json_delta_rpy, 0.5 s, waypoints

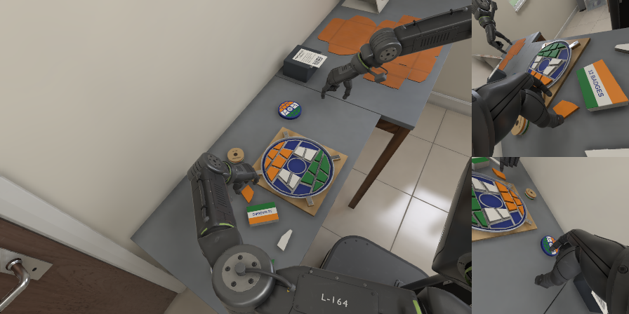R 464 -329 115, 0 0 -100, 88 48 0, 37, tips 12 5 105, 13 73 105, 5 37 62, -8 34 55, -18 33 50. L 539 77 46, 0 -1 -100, 39 92 -1, 27, tips 12 -12 105, 12 -67 105, 5 -36 62, -8 -34 56, -18 -33 50. Base. Camera 301 350 757, 39 -40 -83, -81 -58 -9

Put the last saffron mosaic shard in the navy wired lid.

{"right": {"position": {"x": -0.1, "y": 0.1, "z": 0.1}, "thumb": {"thumb_x": 0.1, "thumb_y": 0.1, "thumb_z": 0.0}, "index": {"index_x": 0.0, "index_y": 0.5, "index_z": 0.0}, "middle": {"middle_x": -0.1, "middle_y": -0.2, "middle_z": -0.5}, "ring": {"ring_x": 0.0, "ring_y": 0.0, "ring_z": -0.6}, "little": {"little_x": 0.1, "little_y": 0.0, "little_z": 0.1}}, "left": {"position": {"x": 0.2, "y": 0.2, "z": -31.2}, "rotation": {"roll": 0.7, "pitch": -0.3, "yaw": -3.5}, "thumb": {"thumb_x": 0.1, "thumb_y": 0.2, "thumb_z": 0.0}, "index": {"index_x": 0.0, "index_y": -0.1, "index_z": 0.0}, "middle": {"middle_x": 0.0, "middle_y": 0.0, "middle_z": 0.1}, "ring": {"ring_x": 0.0, "ring_y": 0.0, "ring_z": 0.1}, "little": {"little_x": 0.1, "little_y": 0.0, "little_z": 0.1}}, "base": {"forward": -0.1, "left": 0.0, "turn_left": 0.0}}
